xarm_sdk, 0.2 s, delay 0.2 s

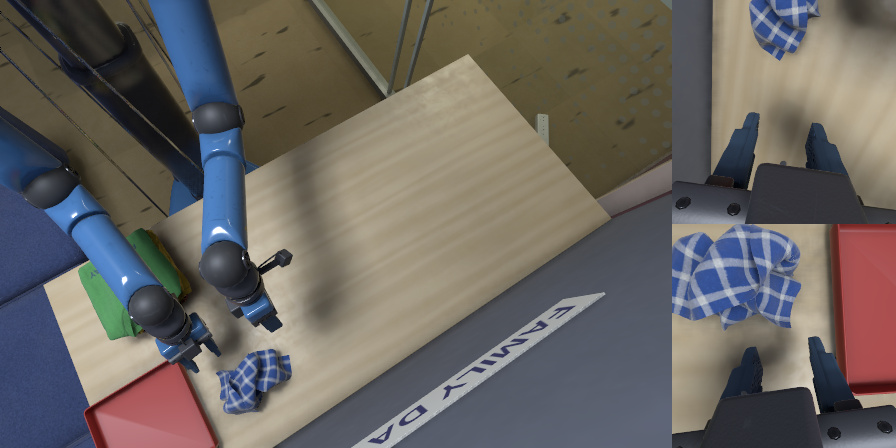R 597 -155 88, 49 -8 -87, 11 -98 15, 46. L 607 31 196, 34 -2 -94, -94 0 -34, 46. Base. Camera 721 128 993, -25 15 -96, 54 84 0
right.set_servo_cartesian([597.0, -155.1, 88.0, 170.0, -28.4, 11.2])
right.set_gripper_position(414)
left.set_servo_cartesian([607.4, 30.7, 196.4, -160.2, -1.0, -90.5])
left.set_gripper_position(418)
base.move(0.0, 0.0, 0.0)

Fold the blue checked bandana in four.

right.set_servo_cartesian([602.2, -154.0, 68.0, 174.0, -31.6, 0.8])
base.move(-0.1, -0.1, 0.0)
